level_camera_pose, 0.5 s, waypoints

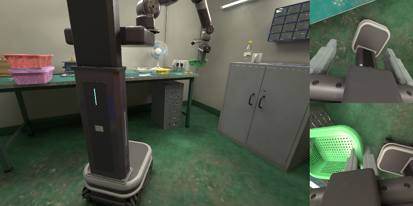R 358 43 1133, -3 98 20, 12 20 -97, 13. L -395 -51 1228, 0 100 -1, 100 -1 -5, 94. Base. Camera 963, 1 32 95, 100 -2 0
R590511533497598520512520403013 L401487557500600499600499495094 B500500500

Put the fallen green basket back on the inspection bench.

R590511533497598520512520403009 L402487557500600499600500495094 B521552566
